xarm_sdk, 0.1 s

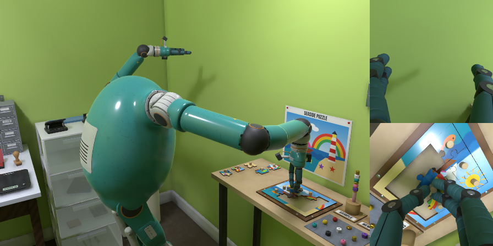R 454 -467 62, -1 1 -100, 61 79 0, 1, tips 0 -10 146, 12 9 147, -12 7 147. L 451 349 533, 96 -27 -7, -27 -96 2, 126, tips 0 75 145, 12 -74 147, -12 -74 147. Base. Camera -451 -1201 650, 48 83 -28, 86 -50 -3
right.set_servo_cartesian([454.3, -466.8, 62.0, 180.0, -0.6, 142.3])
right.set_gripper_position(7)
right.move_thumb(0.0, -10.0, 146.1)
right.move_index(11.5, 9.3, 146.8)
right.move_middle(-11.5, 7.0, 147.4)
left.set_servo_cartesian([451.0, 348.5, 533.3, 161.3, -85.8, 3.3])
left.set_gripper_position(850)
left.move_thumb(0.0, 75.1, 145.4)
left.move_index(11.5, -74.1, 146.5)
left.move_middle(-11.5, -74.1, 146.5)
base.move(0.0, 0.0, 0.0)

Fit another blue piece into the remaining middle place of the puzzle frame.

right.set_servo_cartesian([464.6, -485.7, 60.0, 180.2, -0.3, 132.0])
right.set_gripper_position(0)
right.move_thumb(0.0, -7.7, 145.2)
right.move_index(11.5, 7.4, 146.0)
right.move_middle(-11.5, 4.3, 146.9)
left.set_servo_cartesian([451.0, 348.5, 533.5, 161.3, -85.8, 3.2])
base.move(-0.3, 0.1, 0.0)
